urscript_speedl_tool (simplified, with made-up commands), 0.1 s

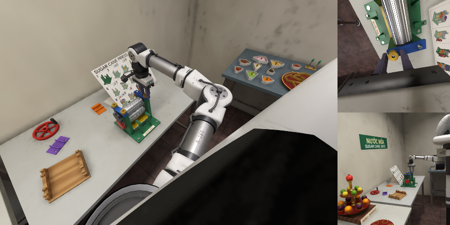R -126 460 532, 0 100 0, -73 0 68, 34. Base. Head -34 49. Camera 666, 0 75 66, 100 0 0

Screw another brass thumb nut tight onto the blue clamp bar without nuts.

speedl(in_tool([0.008, 0.002, 0.003, 0.02, 0.00, -2.14]), a=5)
rq_move(176)
set_base([0.000, 0.000, 0.00])
set_head([0.00, 0.00])
